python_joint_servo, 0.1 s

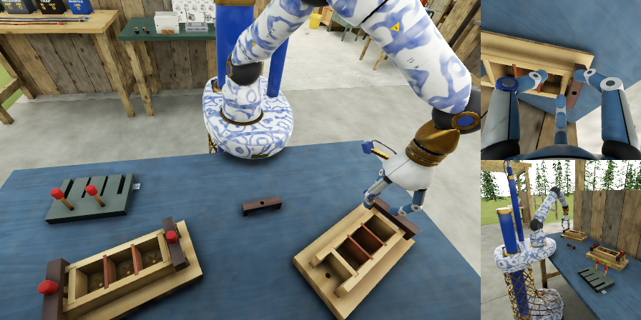R joints -17 38 24 90 -22 57 -46, 492 271 135, 3 -5 -100, -9 99 -6, 49, tips 0 -33 147, 28 16 147, -28 16 146. Torso joints 592. Base. Camera 721 -135 570, -68 15 -72, 17 99 4
arm.servo_j([-0.299, 0.661, 0.420, 1.567, -0.377, 0.996, -0.810])
arm.gripper.move(0.049)
arm.move_thumb(0.000, -0.033, 0.147)
arm.move_index(0.028, 0.016, 0.147)
arm.move_middle(-0.028, 0.016, 0.146)
torso.move(0.592)
base.move(0.000, 0.000, 0.000)

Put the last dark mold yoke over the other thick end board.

arm.servo_j([-0.242, 0.550, 0.367, 1.733, -0.305, 0.919, -0.625])
arm.move_middle(-0.028, 0.017, 0.146)
